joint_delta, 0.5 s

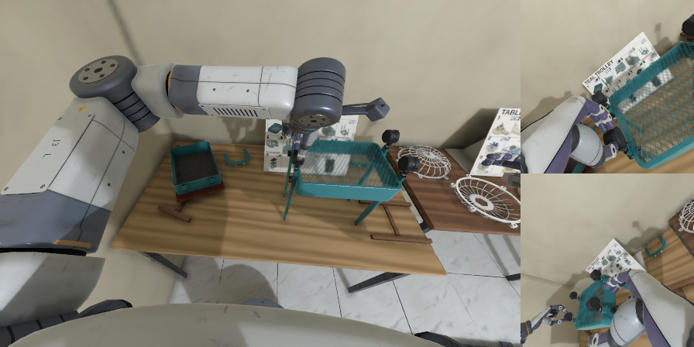R joints -16 70 37 72 142 -87 29, 423 -524 401, 0 100 0, 94 0 -34, 79, tips 15 0 124, 24 93 125, 6 94 126, -10 40 66, -22 39 60. L joints 101 10 -85 107 65 -97 94, 480 -71 371, 1 -1 -100, -100 2 -1, 21, tips 13 -28 124, 24 -62 125, 6 -65 126, -10 -41 62, -21 -40 56. Torso joints 691. Base. Head 5 49. Camera 125 7 679, 65 5 -76, 8 -100 0

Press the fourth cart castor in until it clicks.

R501501499500500500500501t500499500i500500500m500501500r500500500l500500500 L523499510490528495489487t503491498i500503499m500505498r500500500l500500500 B500500500 E500500
